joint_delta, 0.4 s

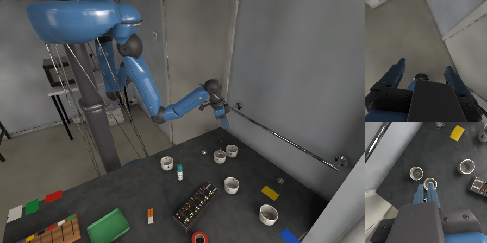R joints 46 11 119 0 -107 0, 398 -548 994, 27 -28 -92, -72 -69 0, 11. L joints 50 -13 128 0 -92 0, 303 482 908, 25 30 -92, 77 -64 0, 94. Torso joints 710. Base. Camera -235 -1062 1534, 48 69 -55, 81 -58 -2

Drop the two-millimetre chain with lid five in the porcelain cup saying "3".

R508504495499501501497 B500500500
